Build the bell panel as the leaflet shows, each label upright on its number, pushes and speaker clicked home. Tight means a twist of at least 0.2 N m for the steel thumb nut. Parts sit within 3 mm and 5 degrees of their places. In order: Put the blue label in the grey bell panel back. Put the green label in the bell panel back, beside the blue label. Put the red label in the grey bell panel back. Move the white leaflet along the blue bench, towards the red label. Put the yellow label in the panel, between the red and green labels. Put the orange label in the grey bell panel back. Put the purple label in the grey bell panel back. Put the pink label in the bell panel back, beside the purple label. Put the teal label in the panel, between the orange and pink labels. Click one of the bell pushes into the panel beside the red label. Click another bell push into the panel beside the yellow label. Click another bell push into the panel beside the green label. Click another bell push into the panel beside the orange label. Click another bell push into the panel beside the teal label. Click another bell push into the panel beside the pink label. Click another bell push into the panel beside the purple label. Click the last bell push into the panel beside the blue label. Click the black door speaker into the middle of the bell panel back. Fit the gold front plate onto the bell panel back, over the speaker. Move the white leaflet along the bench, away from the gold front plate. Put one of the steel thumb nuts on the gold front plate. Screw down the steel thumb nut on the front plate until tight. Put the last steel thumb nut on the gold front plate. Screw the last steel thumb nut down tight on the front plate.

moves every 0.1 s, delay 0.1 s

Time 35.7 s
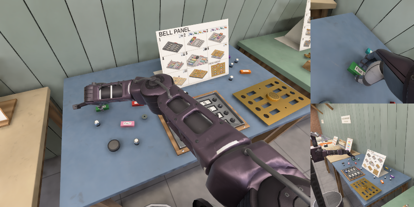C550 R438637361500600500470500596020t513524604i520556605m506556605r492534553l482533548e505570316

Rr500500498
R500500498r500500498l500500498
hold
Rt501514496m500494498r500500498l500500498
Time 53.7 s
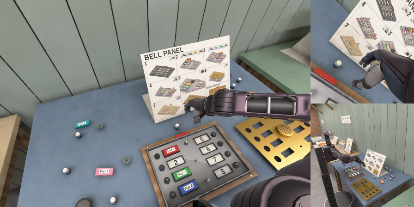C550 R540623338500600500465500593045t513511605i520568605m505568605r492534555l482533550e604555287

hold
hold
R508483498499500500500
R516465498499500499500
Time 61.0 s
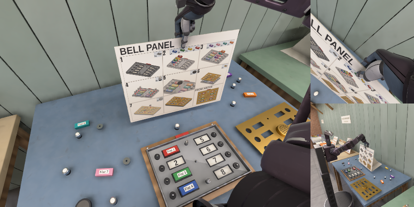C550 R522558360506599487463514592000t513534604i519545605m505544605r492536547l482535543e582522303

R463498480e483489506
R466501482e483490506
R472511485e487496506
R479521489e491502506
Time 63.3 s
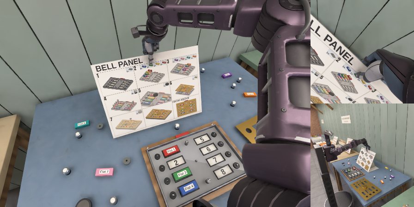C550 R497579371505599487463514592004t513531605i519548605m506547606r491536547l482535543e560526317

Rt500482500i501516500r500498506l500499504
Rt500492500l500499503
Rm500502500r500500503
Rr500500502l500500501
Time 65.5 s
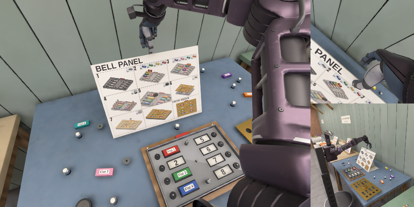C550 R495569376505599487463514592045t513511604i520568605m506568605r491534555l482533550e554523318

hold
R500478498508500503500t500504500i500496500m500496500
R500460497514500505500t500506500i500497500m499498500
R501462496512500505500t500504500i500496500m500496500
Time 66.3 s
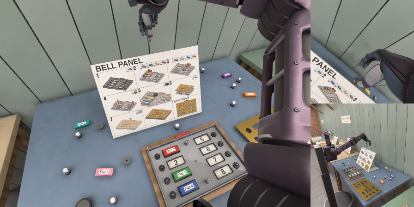C550 R495558376500600500463500593034t513517604i520563605m505564605r491534555l482533550e559519315

Rm500499500
hold
hold
R499499499 B500495500
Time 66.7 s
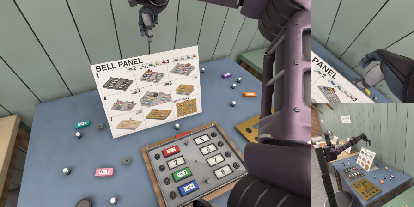C550 R495558376500600500463500593036t513515604i520564605m505564605r491534555l482533550e559519315

B501487500
B502477500
B503468500
B504459501
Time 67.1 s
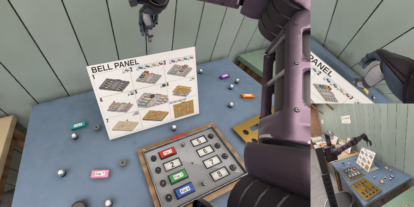C550 R496558377500600500463500593036t513515604i520564605m505564605r491534555l482533550e558519314

B505451501
B505446500
B505441500
B506438501
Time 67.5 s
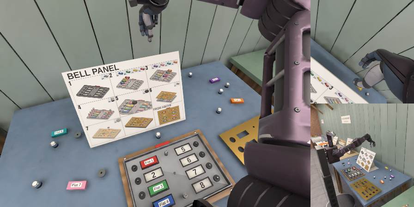C550 R496558376500600500463500593036t513515604i520564605m505564605r491534555l482533550e556519313

B506436501
B506436500
B505437500
B505441500
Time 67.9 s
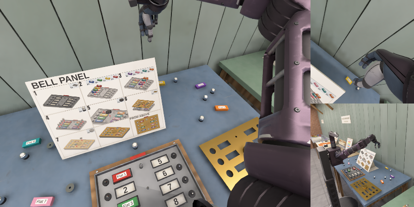C550 R495558376500600500463500593036t513515604i520564605m505564605r491534555l482533550e556519313

B505446501
B505452501
B504460501
B503468500
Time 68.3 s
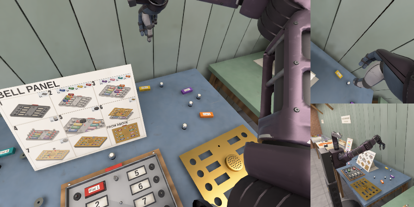C550 R495558376500600500463500593036t513515604i520564605m505564605r491534555l482533550e556519313

B502477500
B501487500
hold
hold
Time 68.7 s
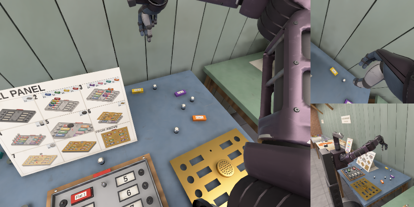C550 R495558376500600500463500593036t513515604i520564605m505564605r491534555l482533550e557519314

hold
hold
hold
hold
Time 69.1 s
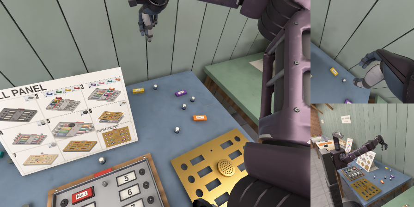C550 R495558376500600500463500593036t513515604i520564605m505564605r491534555l482533550e559519315

hold
hold
R501519508500501500500
R502538519
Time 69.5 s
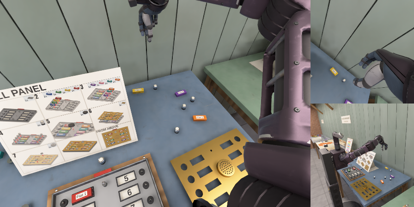C550 R495558377500600500463500593036t513515604i520564605m505564605r491534555l482533550e559519315

R504553526500502500500
R502553526500503500500e490525512
R501554522501504500500e488524511
R499554520501504500500
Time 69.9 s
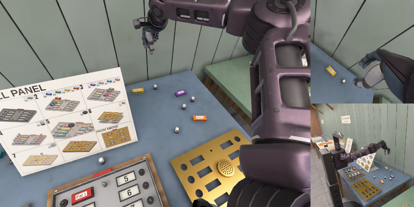C550 R496577386500600499466501594036t513515604i520564605m505564605r491534555l482533550e556528319

R496555517501504500500
R493556514501505500500
R487556509501505500500
R482555504501506500500e473528507
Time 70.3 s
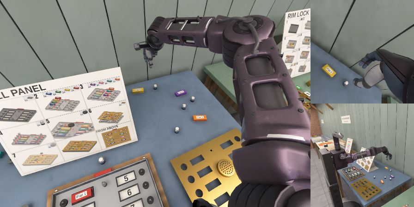C550 R495598393500600500471500596036t513515604i520564605m505564605r491534555l482533550e550538323

R475554499501506500500e467526505
R472551495501507500500
R468549492500507500500
R468545491500507500500
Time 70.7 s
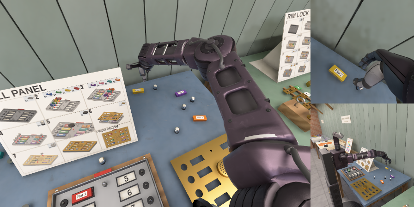C550 R486619393500600500479500598036t513515604i520564605m505564605r491534555l482533550e538549325

R478529493501505500500
R489512495
hold
hold
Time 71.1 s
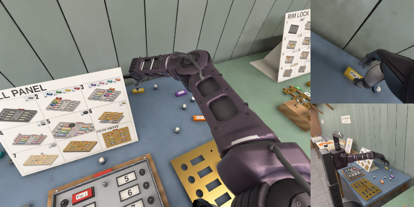C550 R479629391500600500485500599036t513515604i520564605m505564605r491534555l482533550e528558325

R500499499
hold
R499501499
R500507499
R501514498t500505500i500495500m500495500
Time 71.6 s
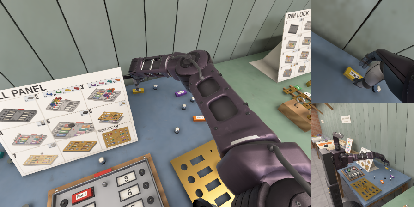C550 R479629391500600500485500599036t513515604i520564605m505564605r491534555l482533550e528558325

R501518498
R500517499i500494500m500495500
R499511499t500504500i500494500m500495500
Ri500494500m500495500
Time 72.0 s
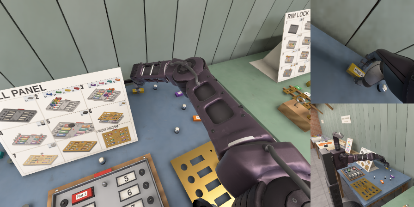C550 R479636391500600500485500599026t513520604i520558606m505558605r491534555l482533550e527562324

Rt500503500i500494500m500495500
Rt500499500i500499500m500494500
Rt500504499i500498499m500498499
Rt501510498i499496498m500497498r500500498l500500499
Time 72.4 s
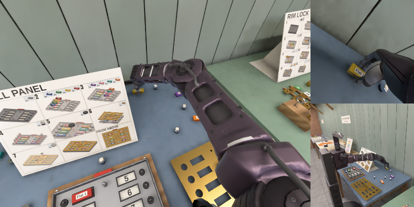C550 R479636391500600500485500599022t513519605i520554606m506554606r491534555l482533550e526563324

Rt501516496i499493498m499496497l501500498
Rr500500497
Ri499492498m500494498l501501498
Rm500493498r500500498l501500498
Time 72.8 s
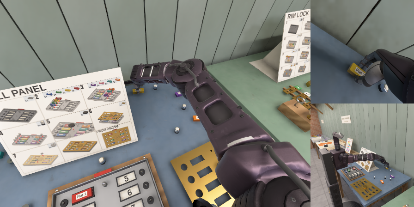C550 R479636391500600500485500599020t513522604i520554605m505554605r491534553l482533548e526563324

R500499499r500500498l500500498
R501499499r500500498l500500498
hold
Rr500500498l500501498
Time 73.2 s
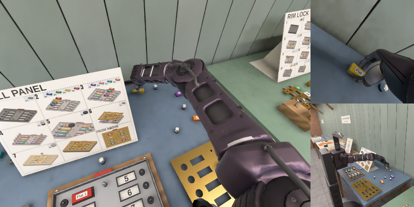C550 R480636391500600500485500599019t513522604i520554605m505554605r492534551l482533545e527563324

hold
hold
R499486499r500501498l500501499
R501474497e509477503
R511466490500499499500e525469505
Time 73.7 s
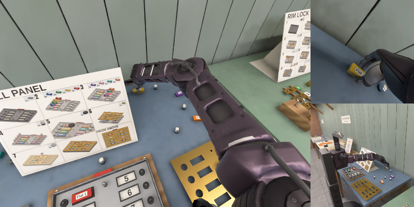C550 R480634391500600500485500599019t513522604i520554605m505554605r492534548l482534544e527563324

R523470480499498499500e544471503
R536478469499497500500
R542487461500496500500
R537495452500495500500
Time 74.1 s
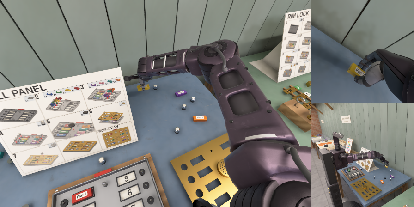C550 R489624383500600500482500598019t513522604i520554605m505554605r492535548l482535543e541552325

R525498448499495500500r500501499
R501500453499495500500
R482500464499496500500e499497500
R479501478
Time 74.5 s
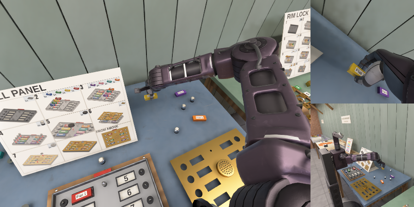C550 R495623366500600501476499597019t513522604i520554605m505554605r492535547l482535543e559549322

hold
hold
hold
hold
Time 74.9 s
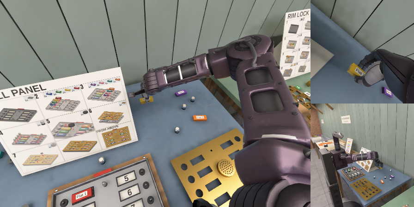C550 R492623362500600500475500597019t513522604i520554605m505554605r492536547l482535543e556548323

B497500500
B486501500
B471502500
B457502500
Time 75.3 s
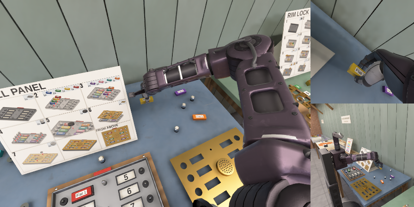C550 R492624361500600499475501597019t513522604i520554605m505554605r492536547l482535543e557548322

B447503500
B440504499
B436504499
B439503500
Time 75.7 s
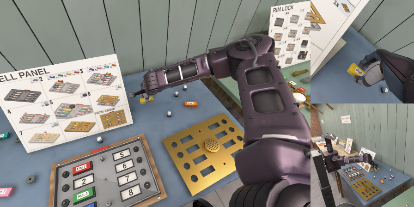C550 R492623362500600500475500597019t513522604i520554605m505554605r492536547l482535543e555548326

B445503500
B455503500
B468502500
B483501500
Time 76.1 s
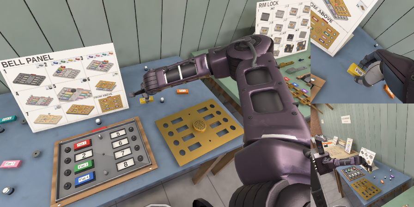C550 R492623363500600500475500597019t513522604i520554605m505554605r492536547l482535543e555548326

hold
hold
hold
hold
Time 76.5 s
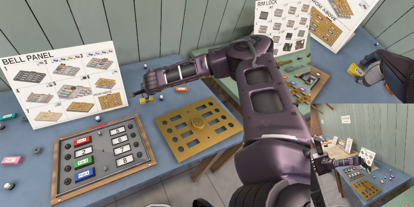C550 R492623362500600500475500597019t513522604i520554605m505554605r492536547l482535543e556548322

hold
R490498489
R478499480499499499500
R465499468499498498500
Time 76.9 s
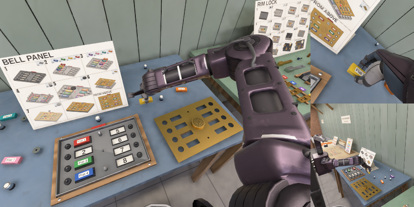C550 R490623360500600500475500597019t513522604i520554605m505554605r492536547l482535543e555548323

R458499461498498498500e466498505
R455499457498498498500e459499505
R454499456498498498500e455500502
R454499456498498498500e452501500
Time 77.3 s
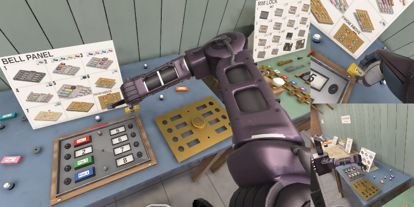C550 R475623346503600497472503596019t513522604i520554605m505554605r492536547l482535543e544548325

R454501456498497498500e451501497
R454498457e447493493
R454500456499498498500e446493489
R454500457498498498500e445499485
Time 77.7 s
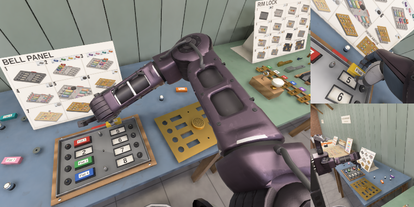C550 R457623330505600495469506595019t513522604i520554605m505554605r492536547l482535543e525548324

R454501457498497498500e452508484
R456507458498498498500e454519482
R459514460499498498500
R467519468e470536483
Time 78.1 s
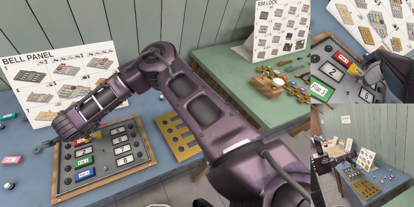C550 R440625314508599493467509594019t513522604i520554605m505554605r492536547l482535543e505550318

R477519478500499500500e482536487
R489513489
R496505496500499500500
hold
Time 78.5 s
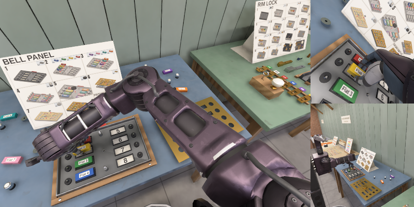C550 R432631307509599493466510594019t513522604i520554605m505554605r492536547l482535543e496561313

hold
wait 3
R501500500
hold
hold
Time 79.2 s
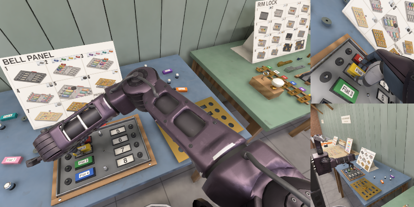C550 R432631307509599493465510593019t513522604i520554605m505554605r492536547l482535543e496562313

hold
R500503499
R500506499499500500500e502508500
R499507499e501511499
